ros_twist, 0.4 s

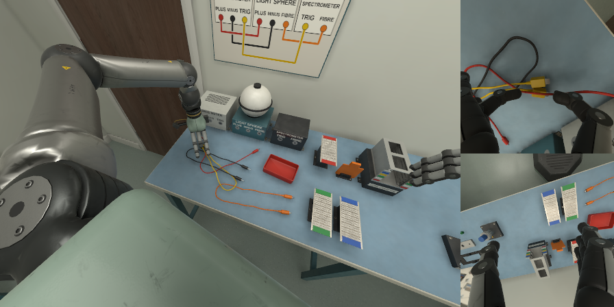R 496 -259 1170, 0 0 -100, 0 100 0, 126, tips 0 -75 145, 23 74 147, 0 74 147, -23 74 147. L 499 456 889, -3 -8 -100, 69 72 -7, 47, tips 0 33 129, 23 -103 129, 0 -32 131, -23 -99 133. Base. Head 33 51. Camera 118 43 1475, 52 34 -78, 55 -84 0

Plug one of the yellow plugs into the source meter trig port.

right_twist: {linear: {x: 0.000, y: 0.000, z: 0.000}, angular: {x: 0.00, y: 0.00, z: 0.00}}
right_gripper: {position: 0.126}
right_thumb: {thumb_x: 0.000, thumb_y: 0.000, thumb_z: 0.000}
right_index: {index_x: 0.000, index_y: 0.000, index_z: 0.000}
right_middle: {middle_x: 0.000, middle_y: 0.000, middle_z: 0.000}
right_ring: {ring_x: 0.000, ring_y: 0.000, ring_z: 0.000}
left_twist: {linear: {x: 0.000, y: 0.010, z: -0.011}, angular: {x: 0.00, y: 0.01, z: -0.31}}
left_gripper: {position: 0.048}
left_thumb: {thumb_x: 0.000, thumb_y: 0.000, thumb_z: 0.000}
left_index: {index_x: 0.000, index_y: 0.000, index_z: 0.000}
left_middle: {middle_x: 0.000, middle_y: 0.000, middle_z: 0.000}
left_ring: {ring_x: 0.000, ring_y: 0.000, ring_z: 0.000}
cmd_vel: {linear: {x: 0.000, y: 0.000}, angular: {z: 0.000}}
head: {pan: 0.00, tilt: 0.00}
